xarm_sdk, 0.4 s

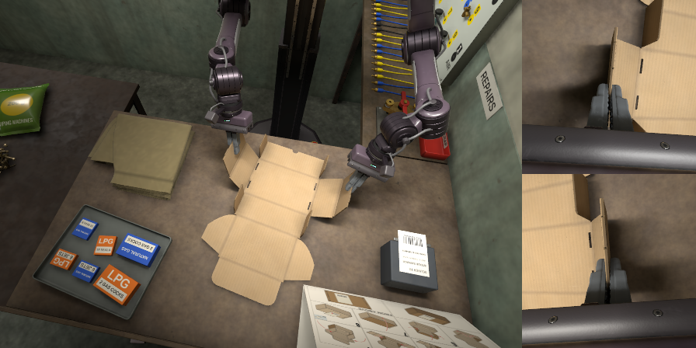R 496 -135 121, 38 13 -91, -17 -96 -21, 3. L 556 215 120, 32 -26 -91, -17 -96 21, 2. Base. Camera 969 7 857, -48 -6 -87, -18 98 3
right.set_servo_cartesian([495.9, -135.0, 121.4, -167.0, -20.4, -14.3])
right.set_gripper_position(20)
left.set_servo_cartesian([555.7, 214.7, 120.2, 167.0, -20.6, -5.3])
left.set_gripper_position(19)
base.move(0.0, 0.0, 0.0)

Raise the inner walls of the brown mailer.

right.set_servo_cartesian([496.1, -134.9, 121.6, -167.0, -20.5, -14.3])
right.set_gripper_position(136)
left.set_servo_cartesian([555.8, 214.5, 120.2, 167.1, -20.6, -5.1])
left.set_gripper_position(142)
base.move(-0.1, 0.1, 0.0)
